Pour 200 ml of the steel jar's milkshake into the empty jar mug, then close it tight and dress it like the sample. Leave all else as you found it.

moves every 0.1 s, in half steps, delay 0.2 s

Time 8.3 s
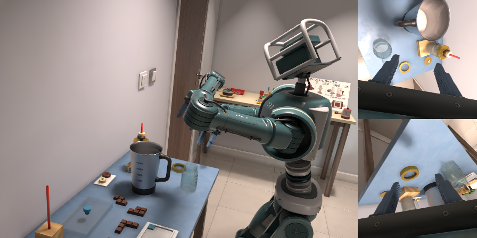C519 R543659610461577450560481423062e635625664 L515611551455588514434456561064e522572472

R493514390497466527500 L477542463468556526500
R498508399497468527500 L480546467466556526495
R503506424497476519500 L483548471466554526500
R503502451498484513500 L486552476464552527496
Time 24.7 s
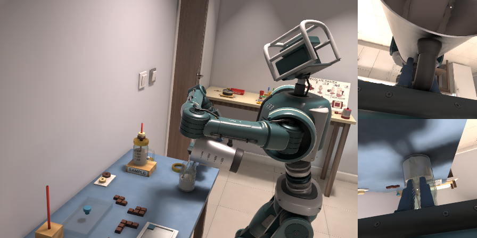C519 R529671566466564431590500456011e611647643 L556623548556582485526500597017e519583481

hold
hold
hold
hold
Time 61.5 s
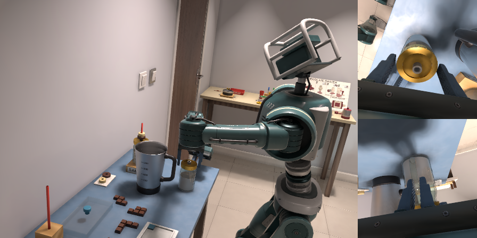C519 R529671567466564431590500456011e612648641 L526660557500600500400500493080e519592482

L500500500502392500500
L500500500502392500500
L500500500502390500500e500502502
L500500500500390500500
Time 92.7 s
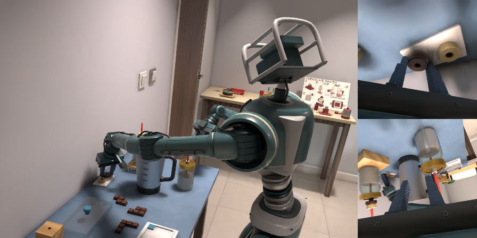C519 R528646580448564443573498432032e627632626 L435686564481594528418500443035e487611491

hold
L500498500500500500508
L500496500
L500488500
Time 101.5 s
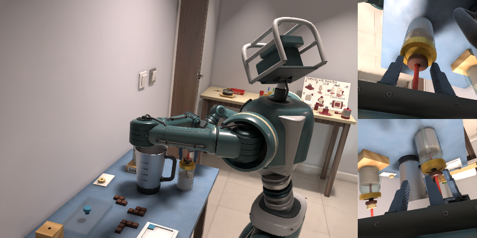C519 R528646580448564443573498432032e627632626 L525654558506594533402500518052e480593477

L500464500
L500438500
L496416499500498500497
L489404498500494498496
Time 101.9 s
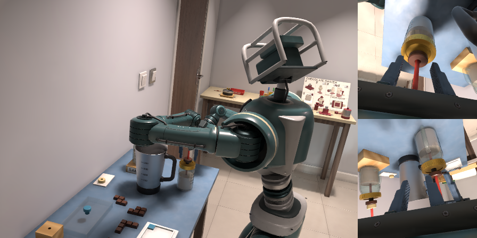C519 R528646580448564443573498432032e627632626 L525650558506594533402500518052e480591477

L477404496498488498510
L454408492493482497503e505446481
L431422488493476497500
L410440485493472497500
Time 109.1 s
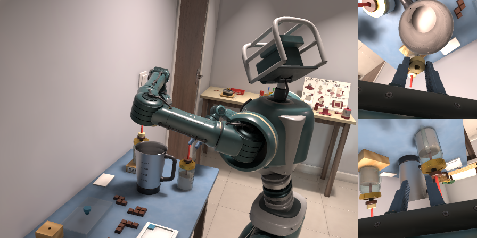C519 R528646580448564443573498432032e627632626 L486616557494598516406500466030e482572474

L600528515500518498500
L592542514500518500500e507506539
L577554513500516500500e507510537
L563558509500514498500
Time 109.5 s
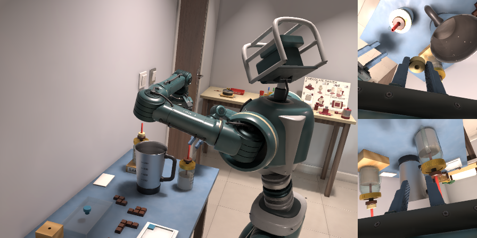C519 R528646580448564443573498432032e627632626 L509618560496599517402500479030e483572481

L544548506500512498500
L523534504500508500500
L511518502
hold
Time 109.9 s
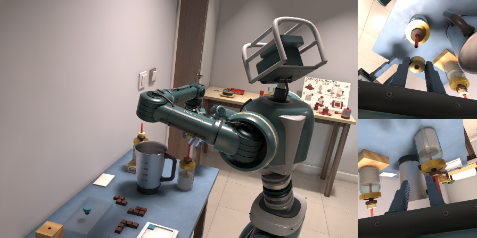C519 R528646580448564443573498432032e627632626 L523629562498599517401500490030e484575488

hold
hold
hold
L499502496
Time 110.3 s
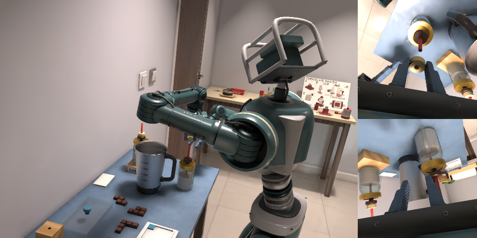C519 R528646580448564443573498432032e627632626 L524631562498599517400500491030e485576489

L500504490
L499506484
L501506482
L501506484
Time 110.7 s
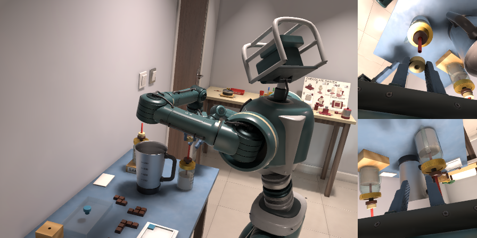C519 R528646580448564443573498432032e627632626 L524632561498599517400500491030e484577488

L500506488
hold
hold
hold
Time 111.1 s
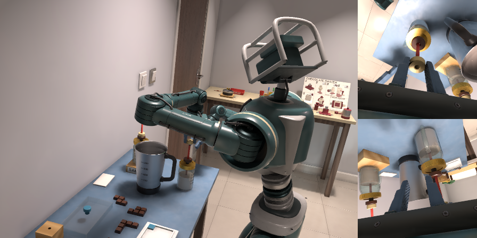C519 R528646580448564443573498432032e627632626 L524633558498598517400500491030e483577485

hold
L500502500
L500504500
L502506500
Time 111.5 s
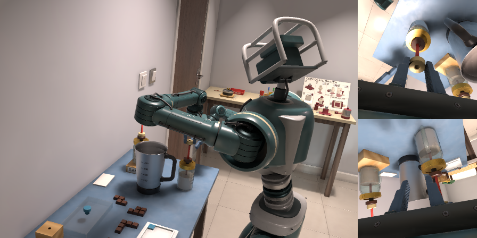C519 R528646580448564443573498432032e627632626 L524633557498599517400500491030e483577485

L502508500
L502508500
L500508502
L500510502
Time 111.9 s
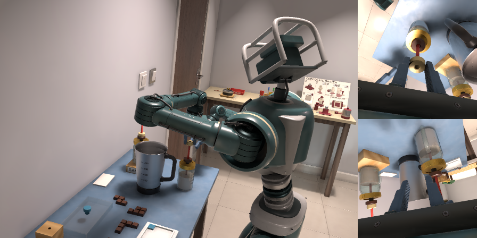C519 R528646580448564443573498432032e627632626 L524634557498599517400500491030e483578485

L500510500
L500508498
L500506498
L500506500
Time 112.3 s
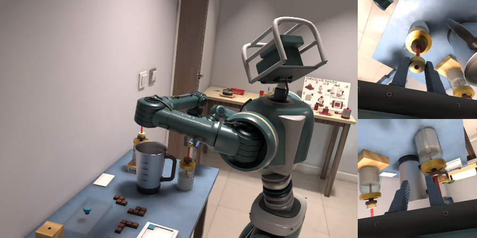C519 R528646580448564443573498432032e627632626 L524636558498599517400500491030e483579486

hold
hold
hold
L500506500
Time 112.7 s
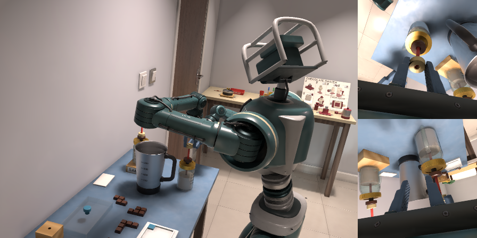C519 R528646580448564443573498432032e627632626 L524638557498599517400500491030e483580486

L500514500
L498526500
L498534498
L500540498
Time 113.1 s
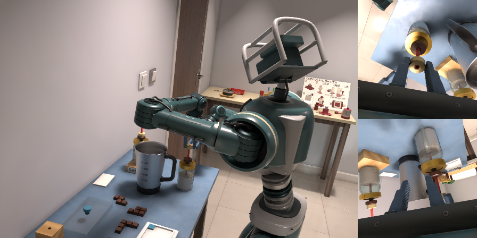C519 R528646580448564443573498432032e627632626 L524639558498599517400500491030e483580486

L500540498500502500500
L500532500
L500524500e500506502
L500516500
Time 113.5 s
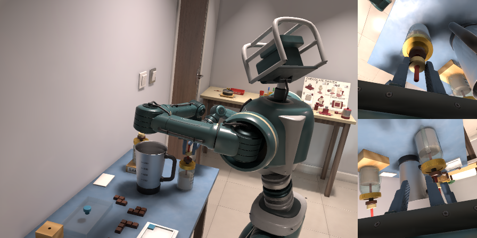C519 R528646580448564443573498432032e627632626 L524647557498599517400500492030e483585486

L498508500
hold
L500502500
hold
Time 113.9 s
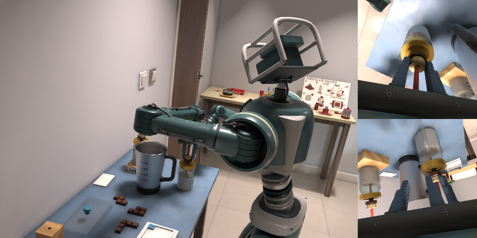C519 R528646580448564443573498432032e627632626 L524651557498599517400500492030e483586486

hold
L500502500500500500515
hold
hold
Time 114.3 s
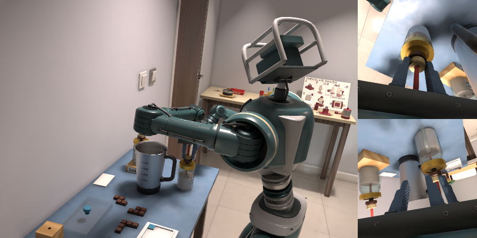C519 R528646580448564443573498432032e627632626 L524651557498598517400500492030e483586486

hold
L500492500
L500480500
L500460500
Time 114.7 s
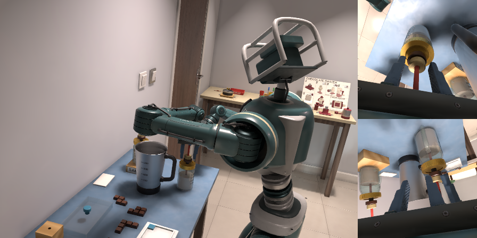C519 R528646580448564443573498432032e627632626 L524651557498599517400500492045e483586486

L500438498
L495422493500500500497
L486418480
L471428462500500500503
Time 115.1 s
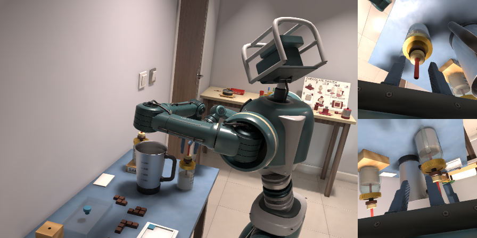C519 R528646580448564443573498432032e627632626 L524643557498598517400500492045e483582485

L454444445e493472424
L441460429
L435474420
L432488417
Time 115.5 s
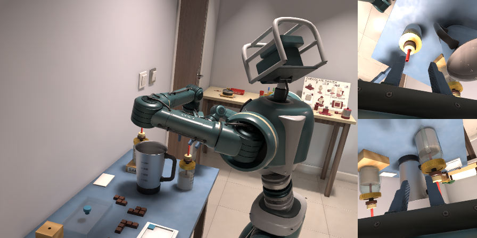C519 R528646580448564443573498432032e627632626 L518627550498598518400499492045e481575475

L430496417
L428502417
L430508417
L430516417e532518405
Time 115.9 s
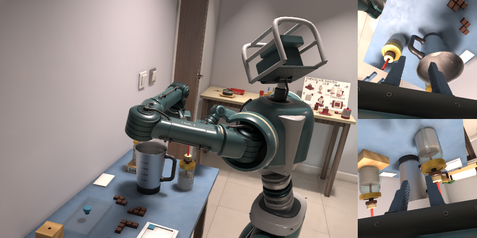C519 R528646580448564443573498432032e627632626 L503624532498598518400500492045e482577451

L433524418
L438534426
L446544436
L457542453
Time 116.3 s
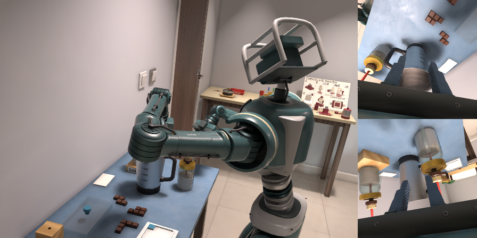C519 R528646580448564443573498432032e627633626 L488627515498598518400499492045e488582430

L472534468
L487522484
L495510493
hold
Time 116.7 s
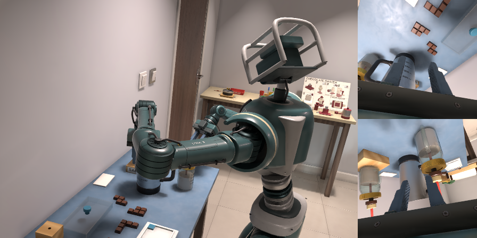C519 R528646580448564443573498432032e627632626 L478635504498598517400499492045e493587421

hold
hold
R503496508500500500503
R509488515500500500509
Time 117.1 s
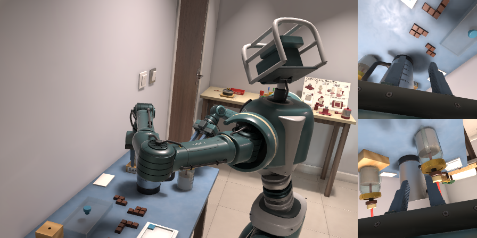C519 R528646580448564443573498432032e627632626 L478637503498598517400499492045e494587420

R517480527
R523472537500500500510
R529466548
R532464553500500500508
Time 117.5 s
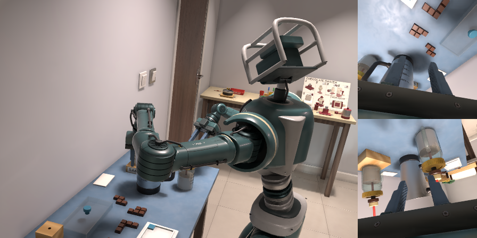C519 R530643584448564443573498432041e630630627 L478637503498598517400499492045e494587420

R529464550
R526468542500500500503
R518478531
R512486520
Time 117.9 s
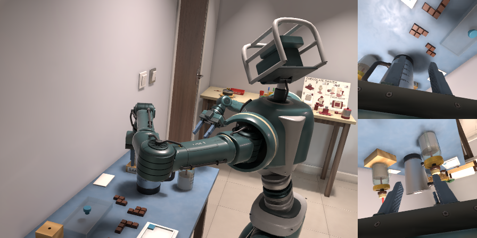C519 R537636594448564443573499432057e637622630 L478637503498598517400499492045e494587420

R506494509
hold
hold
hold
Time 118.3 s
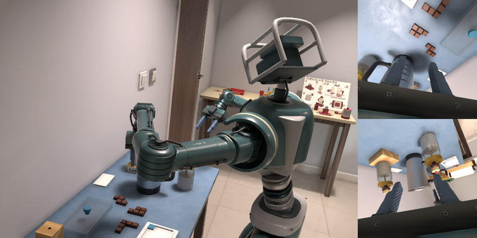C519 R540632599448564443573498432060e640619630 L478637503498598517400499492045e494587420

hold
hold
hold
hold
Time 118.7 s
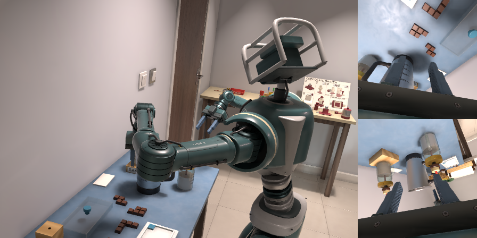C519 R540632599448564443573498432060e640619630 L478637503498598517400499492045e494587420

hold
hold
hold
hold
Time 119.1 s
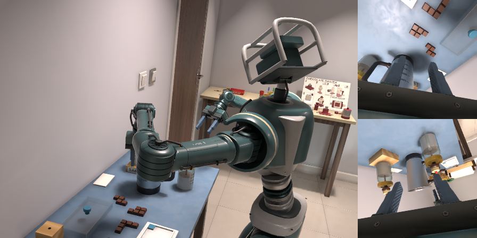C519 R540632599448564443573498432060e640619630 L478637503498598517400499492045e494587420

hold
hold
hold
hold
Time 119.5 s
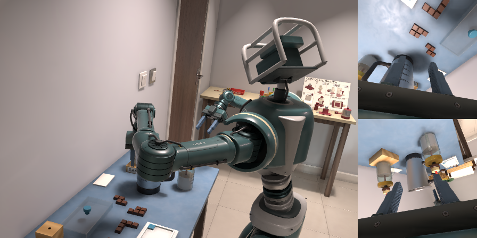C519 R540632599448564443573498432060e640619630 L478637503498598517400499492045e494587420

hold
hold
hold
hold
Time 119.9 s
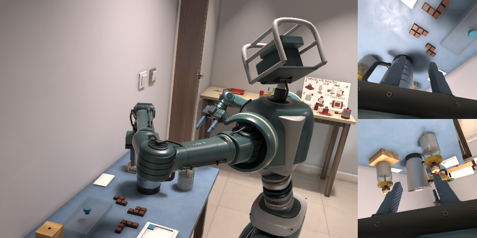C519 R540632599448564443573498432060e640619630 L478637503498598517400499492045e494587420

done
